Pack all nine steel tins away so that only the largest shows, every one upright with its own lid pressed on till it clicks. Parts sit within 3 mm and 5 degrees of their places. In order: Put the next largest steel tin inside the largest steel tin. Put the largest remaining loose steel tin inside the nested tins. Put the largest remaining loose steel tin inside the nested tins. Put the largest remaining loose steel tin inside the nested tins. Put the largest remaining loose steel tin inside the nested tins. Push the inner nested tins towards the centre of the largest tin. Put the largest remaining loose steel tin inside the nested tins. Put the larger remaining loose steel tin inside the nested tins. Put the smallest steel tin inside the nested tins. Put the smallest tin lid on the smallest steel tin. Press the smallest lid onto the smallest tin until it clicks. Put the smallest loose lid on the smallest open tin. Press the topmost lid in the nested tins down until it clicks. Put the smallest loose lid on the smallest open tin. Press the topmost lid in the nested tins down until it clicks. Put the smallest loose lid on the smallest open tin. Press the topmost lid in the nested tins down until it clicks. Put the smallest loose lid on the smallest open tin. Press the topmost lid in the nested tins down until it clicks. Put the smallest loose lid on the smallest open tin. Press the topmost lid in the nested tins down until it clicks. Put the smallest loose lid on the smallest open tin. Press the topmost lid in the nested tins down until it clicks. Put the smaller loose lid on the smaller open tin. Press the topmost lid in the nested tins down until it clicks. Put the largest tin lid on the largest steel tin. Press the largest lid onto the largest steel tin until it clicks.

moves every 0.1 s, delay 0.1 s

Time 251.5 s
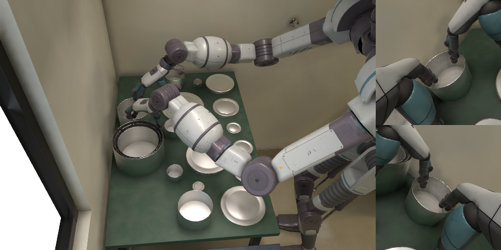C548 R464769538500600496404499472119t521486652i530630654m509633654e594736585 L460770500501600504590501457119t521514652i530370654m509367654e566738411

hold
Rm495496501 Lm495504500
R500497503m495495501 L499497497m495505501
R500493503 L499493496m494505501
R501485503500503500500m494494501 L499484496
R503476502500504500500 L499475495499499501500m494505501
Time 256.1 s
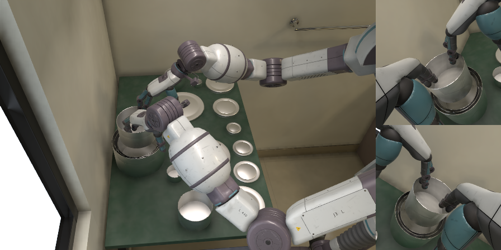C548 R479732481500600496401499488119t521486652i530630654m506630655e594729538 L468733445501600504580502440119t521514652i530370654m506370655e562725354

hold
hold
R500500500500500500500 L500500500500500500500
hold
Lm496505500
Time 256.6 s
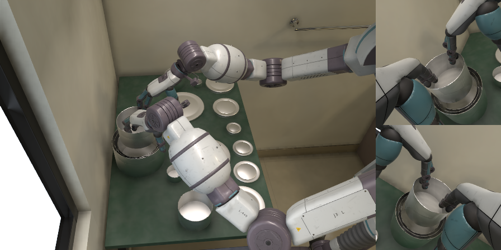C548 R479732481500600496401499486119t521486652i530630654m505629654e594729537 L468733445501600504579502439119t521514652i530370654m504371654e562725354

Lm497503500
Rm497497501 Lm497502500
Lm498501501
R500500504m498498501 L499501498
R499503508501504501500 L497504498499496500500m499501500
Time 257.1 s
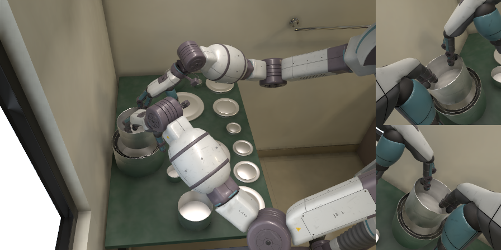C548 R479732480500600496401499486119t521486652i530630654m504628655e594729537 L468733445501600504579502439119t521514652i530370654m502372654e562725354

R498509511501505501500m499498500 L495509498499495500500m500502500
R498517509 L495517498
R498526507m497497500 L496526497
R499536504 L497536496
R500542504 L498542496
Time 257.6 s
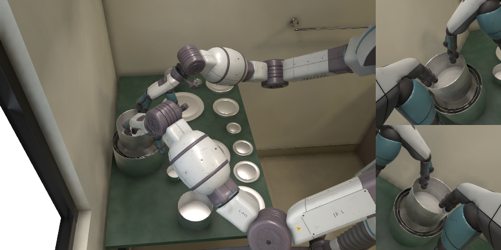C548 R478739482499600496401499488119t521486652i530630654m507631655e597731538 L467740446501600504580501441119t521514652i530370654m507369654e564727355

R501546504 L499546496
R500543504m495495500 L498543497
R500537504 L498537497m495505500
R500529504 L498529496
R501520503m495495500 L499520496
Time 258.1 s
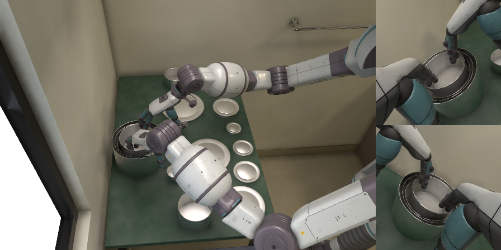C548 R478760482499600496401499488119t521486652i530630654m507631654e603738536 L467761446501600504580501441119t521514652i530370654m507369654e569734355

R500511503 L498511497
R499505501m495494500 L498505499m495505501
R498502500m495495501 L498502500
Rm495495501 Lm495505501
hold
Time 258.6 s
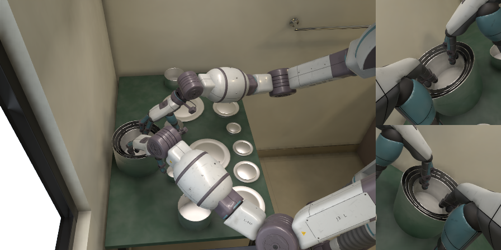C548 R478766482499600496401499488119t521486652i530630654m505629654e605740535 L467767447501600504581501441119t521514652i530370654m506370655e571736356

Lm496503500
Rm497497500
R500499502
R500500501 L499500496m497502500
R500500500m497498500 L499500495
R500500500 L498500495
R500500500m498498501
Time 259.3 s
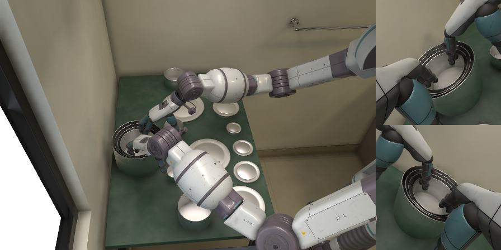C548 R478766481499600496401499489119t521486652i530630654m505629654e604740534 L467767446501600504581501441119t521514652i530370654m505370654e571736356

R499500499 L499500498
R498500498 L500500501
R498500495 L501500504m498502501
R498500494 L501499505
Rm500499500 L501499504m500501500
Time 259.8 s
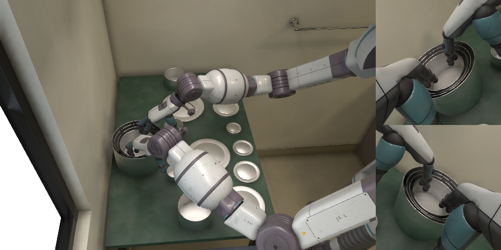C548 R477766480499600496401498489119t521486652i530630654m504629655e604740533 L467767447501600504581501442119t521514652i530370654m503371655e571736356

R500499499500501500500m502502499 Lm502499500
Rm503502499 L500500501m503498499
R500500500m502502499
R500498500m501501500 L500498500
R500493499 L500492500
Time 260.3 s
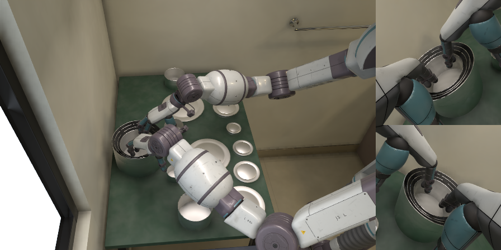C548 R477766479499600497400498491119t521486652i530630654m506630654e603741532 L467767448501600503582501442119t521514652i530370654m505371654e571736357

R500484500 L500483500m500499500
R500473500 L500471500
R502465497 L502464497
R508467490500499500500e492491504 L509466490500499500500e495491487
R517476480 L519476481
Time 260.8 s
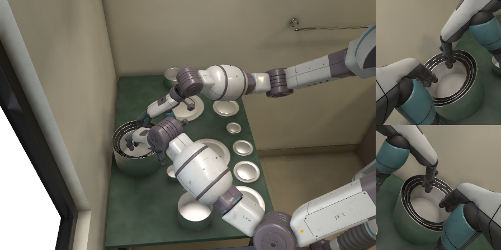C548 R477756479498600496400498491119t521486652i530630654m506630654e600738533 L467756448500600504582502442119t521514652i530370654m506370654e569733356

R525485469500498499500 L529485470500498500500
R531489461499497499500 L535490463501497499500
R534494458499497500500 L538495459501496499500
R535498457499497500500 L538498459500497499500
R535500457499496499500 L539501459500497499500
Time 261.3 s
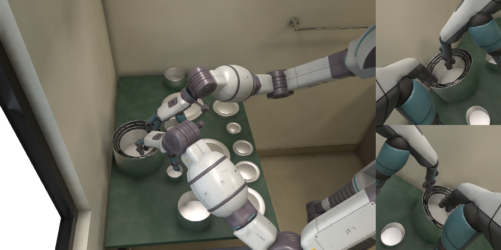C548 R490748463499600496401498487119t521486652i530630654m506630654e602740531 L482748433500600505584502446119t521514652i530370654m506370654e576737340

R534501458500496499500 L539501459500497499500
R534501458500497499500 L539502459501497499500
R535501457499497500500 L539502459501497499500
R535501457499497500500 L539502459500497499500
R535502457499496499500e502510483 L539502460500497498500
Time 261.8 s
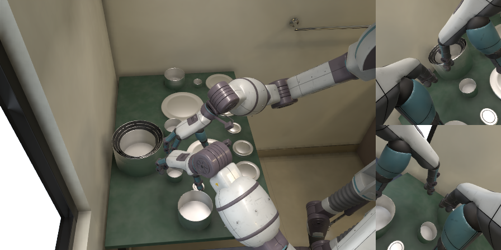C548 R508748442499600494402498482119t521486652i530630654m506630654e605747523 L502748412500600506587503451119t521514652i530370654m506370654e594742319

R534502458500496499500 L538503460500497498500
R533505459500497500500 L538506460500496499500
R533509459499497500500 L537510461501496499500
R530514463499497500500 L533514465501497499500
R522521474 L524521474
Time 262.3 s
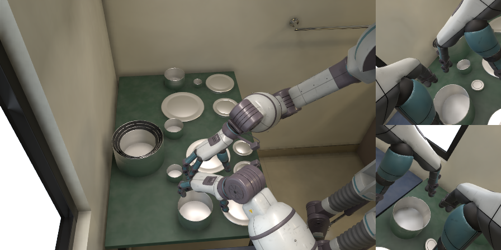C548 R526750420499600493403497476119t521486652i530630654m506630654e607753514 L521750393500600507590503457119t521514652i530370654m506370654e615741299

R513525485500499499500 L514525485
R504523495 L505524495
R500517499 L500517499
R499509501 L500509501
R500503500 L500503500500499500500
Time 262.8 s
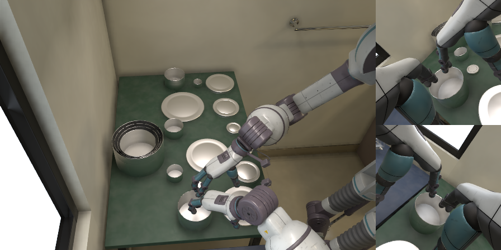C548 R532760413500600493403498474119t521486652i530630654m506630654e613758510 L528761385501600507591502458119t521514652i530370654m506370654e628740291

hold
hold
hold
R500503501 L500502501
R500507502 L500505501
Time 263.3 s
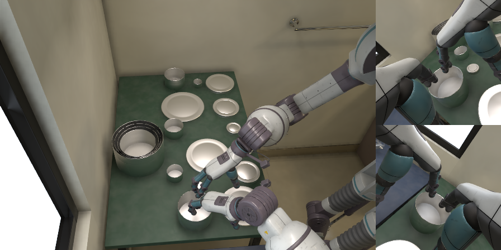C548 R532761413500600493403498474119t521486652i530630654m506630654e614758510 L529761385501600507591502458119t521514652i530370654m506370654e629741292

R500513503 L501512501
R499517502e507501508 L501516501
R499520501 L501520501
R499519501 L500519501
R501516501 L500516501
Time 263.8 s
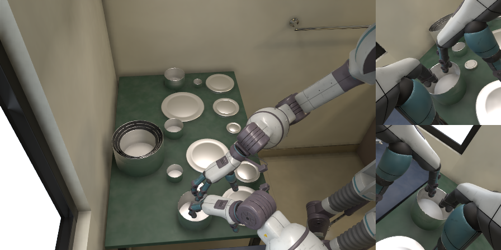C548 R532769414500600493403498474119t521486652i530630654m506630654e617758513 L529769386501600507591502458119t521514652i530370654m506370654e631742292

R501510501 L499510500
R500505504 L500504496
R500502507 L500502493
R501500509 L499500491
R501500508 L499500491
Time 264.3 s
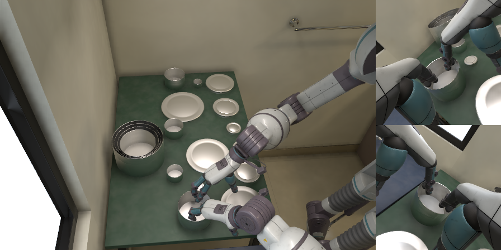C548 R532772415500600493403498474119t521486652i530630654m507631654e620759515 L529772384501600507591502458119t521514652i530370654m506369654e633743292

R500499506
Rm497498500 Lm497503501
Rm496497500 Lm496504501
Rm495496501 Lm496505501
L499499497m495506501
R500495503m494495501 L499495497
R499488503 L499488497m494506501
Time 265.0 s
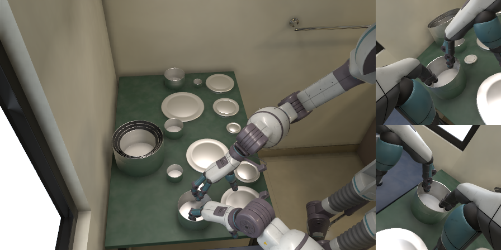C548 R532772417500600493404498472119t521486652i530630654m509633654e620759516 L529772383501600507590503457119t521514652i530370654m509367654e634741290

R498476504m493494501 L498476498m494506501
R497466505 L497465499m493507501
R495455509m493494500 L494455502499498500500
R491449513m493494500e474486500 L490450506m493507500
R485450520500504500500e472483503 L483450513499499500500m493507500
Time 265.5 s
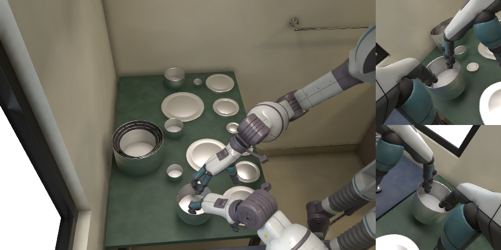C548 R532759417500600493404497471119t521486652i530630654m507632654e614756515 L528759384501600507590503456119t521514652i530370654m508368655e628739290

R479455527500505500500m493494501 L477455520500499500500
R474464535500506500500m493494501 L470464527500499500500m493507501
R470472540501506500500 L466472532500499500500m493507501
R467483544501507500500m493493501 L463482536499500500500
R465490545500507500500 L461489537499500500500
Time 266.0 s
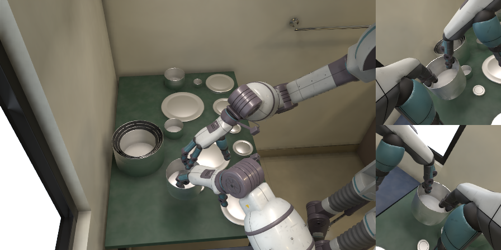C548 R521739429499600493404497474119t521486652i530630654m507631654e603748519 L516739396501600508588503452119t521514652i530370654m507369654e604737302

R464494546500507500500m493493500 L459493538500500500500m493508501
R464495547500507500500 L459495538500499501500
R465495546501508501500 L460495538500499501500
R465496546501508501500 L460496538499499501500
R465495546501507501500 L460495538499499501500
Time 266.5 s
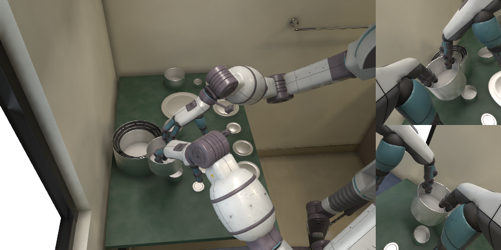C548 R504736450500600493402498479119t521486652i530630654m506630654e600741528 L497736417503600507585502447119t521514652i530370654m506369655e583736323

R465497547500507501500m493494501 L459496538500499502500m493508500
R465497547500507501500 L459497538500500502500
R466499545500508501500 L460499536500499501500
R469500541 L465500532500499501500
R475503535501507500500 L470503526
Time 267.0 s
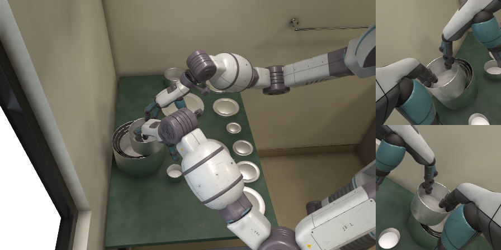C548 R486735470499600492401498485119t521486652i530630654m506630654e597735533 L477735438503600507582502442119t521514652i530370654m505370654e568729344

R483505526 L479505516m494506501
R491506517501505501500 L487506506500497501500
R496504510 L493504499
hold
hold
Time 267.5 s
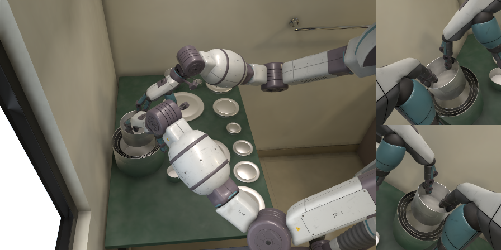C548 R478737480499600492401498487119t521486652i530630654m505630655e596733535 L469737448503600507580502440119t521514652i530370654m505369654e563726354

L498500495499496501500m495507501
hold
hold
Lm495507500
R500502504 L497501494
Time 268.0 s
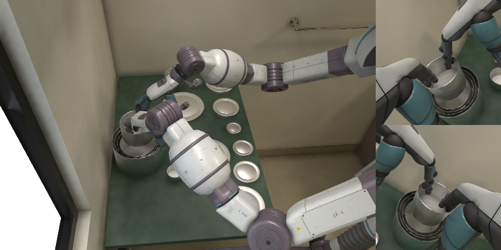C548 R478737480498600493401497487119t521486652i530630654m505630655e596733535 L469737448502600507580502440119t521514652i530370654m505370655e563726354

R500505504 L497504493
R499511503 L496511493
R499519503m494494500 L496519493
R499529504 L496528494
R499537505e513511500 L497536494m495506501
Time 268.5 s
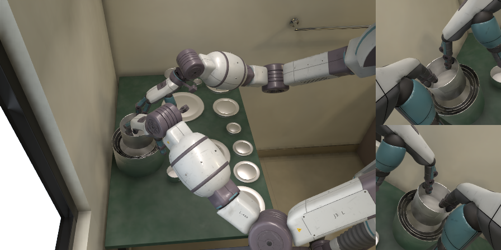C548 R477741479498600493401497487119t521486652i530630654m505630655e597734534 L468741447502600507580502440119t521514652i530370654m505370654e564727354

R500541505 L497541495
R500543505 L498543495
R501541505 L498541495
R501534505 L498534495
R500524505 L498524495
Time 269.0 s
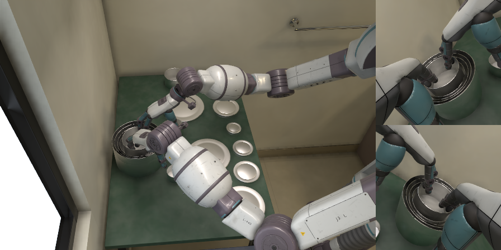C548 R477761479499600493401498487119t521486652i530630654m505630654e603740533 L468761447503600507580502440119t521514652i530370654m506370655e570734354

R500516505 L498516495
R500509504m495495501 L498509496
R499504502 L498504498
R498501501 L497501499
hold
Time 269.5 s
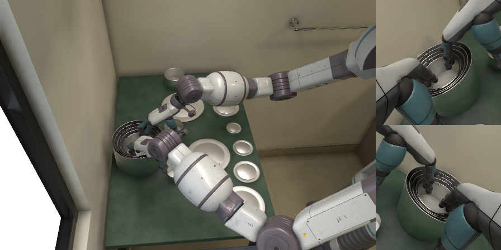C548 R477769479498600493401497488119t521486652i530630654m505630655e605742532 L468769448502600507580502440119t521514652i530370654m505370655e572737355

Lm496504500
L499501496500497500500m497504500
Rm497497500 Lm497503500
R499500503 L498501497
R499500504 L497500498m497503500
